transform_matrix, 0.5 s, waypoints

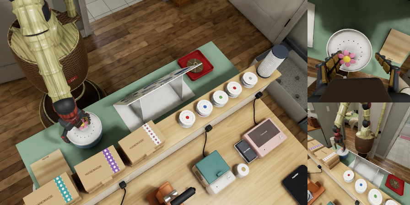R 516 -158 910, 1 -1 -100, 26 -97 1, 111. Base. Camera 1018 -250 2114, -29 35 -89, 65 75 8
matrix: 0.966 0.258 0.008 0.516 0.258 -0.966 -0.006 -0.158 0.006 0.008 -1.000 0.910; gripper: 0.111
base: 0.000 0.000 0.000

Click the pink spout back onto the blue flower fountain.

matrix: 0.966 0.257 0.008 0.511 0.257 -0.966 0.001 -0.147 0.008 0.001 -1.000 0.909; gripper: 0.110
